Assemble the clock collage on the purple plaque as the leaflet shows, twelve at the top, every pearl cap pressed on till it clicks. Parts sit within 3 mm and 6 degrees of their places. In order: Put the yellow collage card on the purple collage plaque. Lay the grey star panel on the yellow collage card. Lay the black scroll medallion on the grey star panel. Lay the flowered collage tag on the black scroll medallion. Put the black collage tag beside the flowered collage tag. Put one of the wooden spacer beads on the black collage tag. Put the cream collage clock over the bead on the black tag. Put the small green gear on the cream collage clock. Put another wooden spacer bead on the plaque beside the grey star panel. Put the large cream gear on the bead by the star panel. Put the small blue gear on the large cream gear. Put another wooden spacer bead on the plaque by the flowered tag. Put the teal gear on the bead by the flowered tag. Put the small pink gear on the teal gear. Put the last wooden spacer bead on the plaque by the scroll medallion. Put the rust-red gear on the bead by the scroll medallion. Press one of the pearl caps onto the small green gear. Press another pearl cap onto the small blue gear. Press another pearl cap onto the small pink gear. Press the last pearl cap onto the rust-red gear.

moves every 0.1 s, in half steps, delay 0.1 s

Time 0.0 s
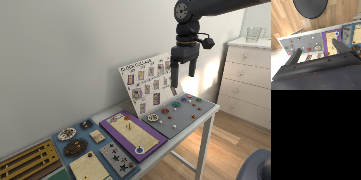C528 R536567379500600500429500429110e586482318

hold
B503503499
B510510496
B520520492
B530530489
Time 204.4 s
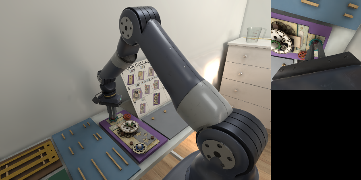C528 R457629414500600499406500534015e498515367

hold
hold
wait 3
R501498498500500500513
hold
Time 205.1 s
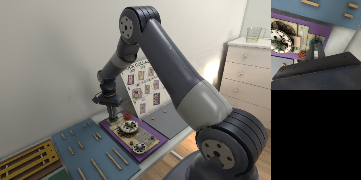C528 R457629414500600500406500534021e498515367

R503498499
R503498499
R505484499
R513466498
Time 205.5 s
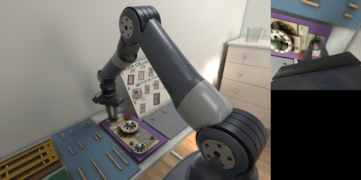C528 R457626414500600499406500534028e498514366

R542464494
R573472493
R597486491
R607496490
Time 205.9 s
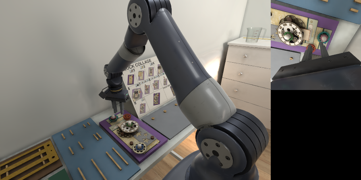C528 R471622413500600500406500534028e507506364

R615500492
R612500497
R612500506
R608500516
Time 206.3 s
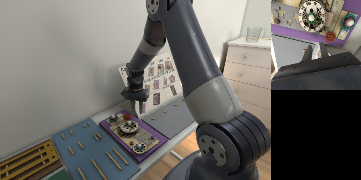C528 R499622413499600499406499534028e520500363

R610500526
R609502535
R603502545
R599502552
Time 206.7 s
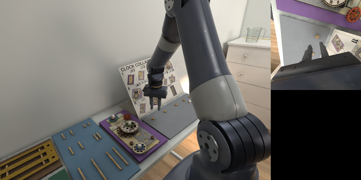C528 R519622420499600499406499534028e532500367

R597502555
R597500555
R596502557501500498500
R595502556
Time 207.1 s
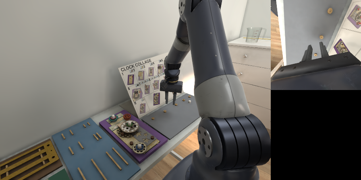C528 R540623432499600499406499534028e542505374

R596502557
R593502555501500498500
R589504553
R582508549
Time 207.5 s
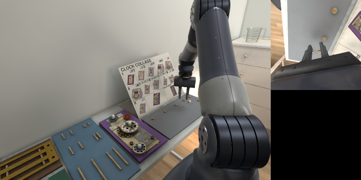C528 R563624446500600499406500534028e553512381

R559516534
R531522515
R509514505
hold
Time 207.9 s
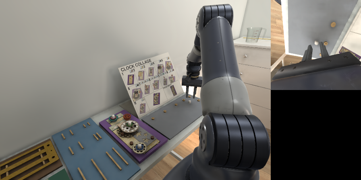C528 R570627450500600499406500534028e557518385

hold
hold
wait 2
R498498496
hold
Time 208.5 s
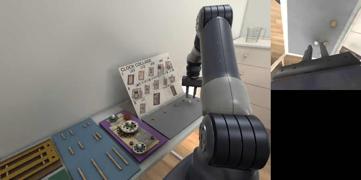C528 R569627450500600500406500534028e557518385

hold
hold
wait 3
R499510502
R498522503
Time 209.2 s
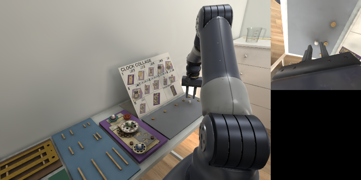C528 R569628450500600500406500534028e557518385

R499530502
R500530500
R500524500
R499516497
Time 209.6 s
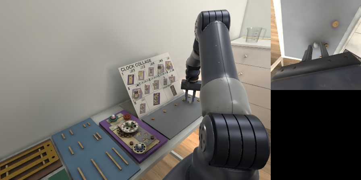C528 R569635451500600499406500534028e557522388

R499506497
hold
hold
R501500498500500500472
hold
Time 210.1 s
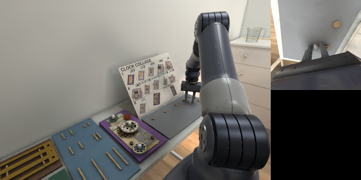C528 R569636451500600499406500534027e558523388

hold
R498498499
hold
hold
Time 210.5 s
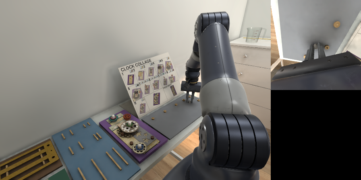C528 R569636451500600499406500534015e557523388

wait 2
R499484497
R493468492
R472460477
R449466460
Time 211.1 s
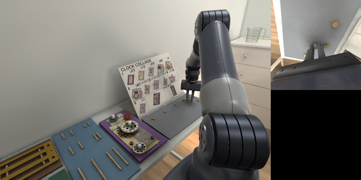C528 R568632450500600500406500534015e556518385

R430476444
R419490436
R414494433
R412494432
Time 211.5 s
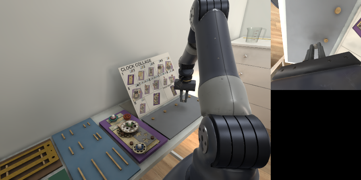C528 R549627435500600500406501534015e547508378

R414494433
R414496433
R414496433
R410496435
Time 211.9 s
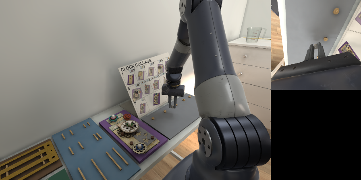C528 R533627422501600500406501534015e536502370

R407496445
R399496454
R398496469
R394496484
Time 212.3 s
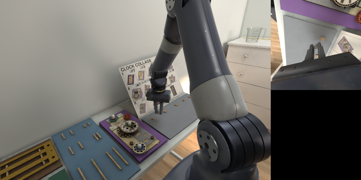C528 R508626411501600500406501534015e525500365

R394498500
R395498514
R397498524
R408498528
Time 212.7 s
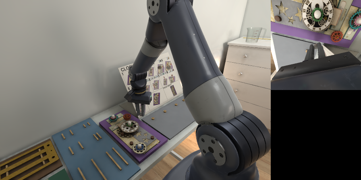C528 R488626412501600499406501534015e513504365

R434500522
R460500514
R483498506
hold
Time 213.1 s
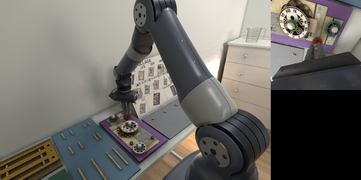C528 R475626417501600499406501534015e508508367

hold
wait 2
R503498499
R504498500
hold
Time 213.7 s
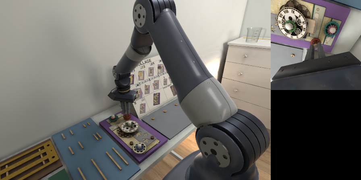C528 R475626417500600499406501534015e508508367

hold
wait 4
R501504498
R499508497
R499508497
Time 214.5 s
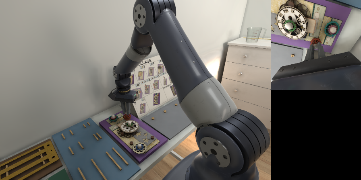C528 R475627417500600499406501534015e508509368

R501508498
R503508499
R503510499
R501510498
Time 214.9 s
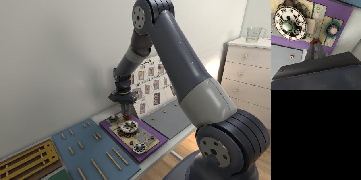C528 R475629417500600499406501534015e507510368

R501508498
R501508498
R501512498
R501516498
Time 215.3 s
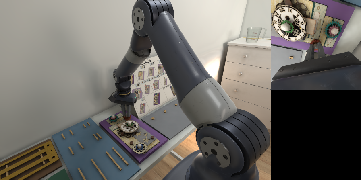C528 R475630417500600500406500534015e507510369

R501518498
hold
R501518498
hold
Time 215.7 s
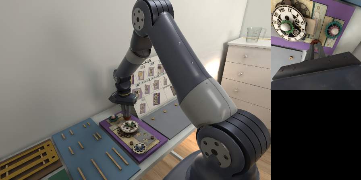C528 R475630417500600500406500534015e507511369

hold
hold
R501508498
R501502498
R501498498
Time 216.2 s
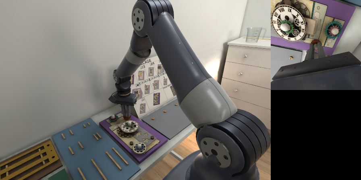C528 R475630417500600500406500534015e507511369

R501496498
hold
R501494498
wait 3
R503498499500500500540
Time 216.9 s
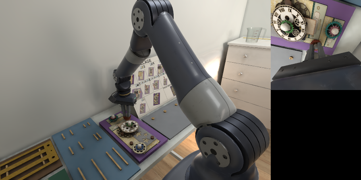C528 R475630417500600500406501534015e507510369

R503500499500500500540
R501500498499500502538
R501498498
R503482499500500500500
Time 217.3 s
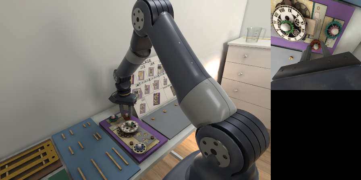C528 R475629417500600499406500534050e507510369

R503460499
R504436498
R507418492
R519414483
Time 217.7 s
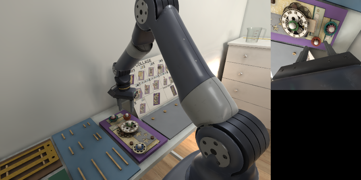C528 R476617416500600500406500534056e511504363

R530416471
R546418455
R559426444
R567428439
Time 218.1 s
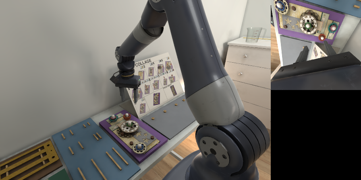C528 R487597405500600500406500534056e521492349

R566432436
R565434438
R563440442
R547456458
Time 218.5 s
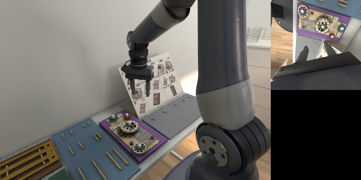C528 R500584392499600500406499534056e534483331

R528472475
R511486488
R505496496
R503500499
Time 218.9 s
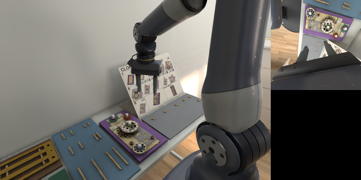C528 R503582390500600500406500534056e537482326

hold
hold
hold
hold
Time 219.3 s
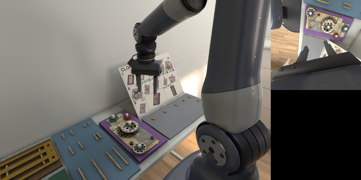C528 R503582390500600499406500534056e537482326

hold
R500500500
hold
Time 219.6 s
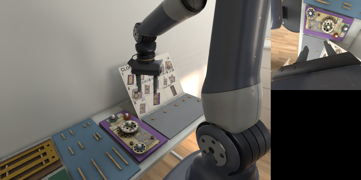C528 R503582390500600499406500534056e537482326

hold
hold
hold
hold
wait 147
done
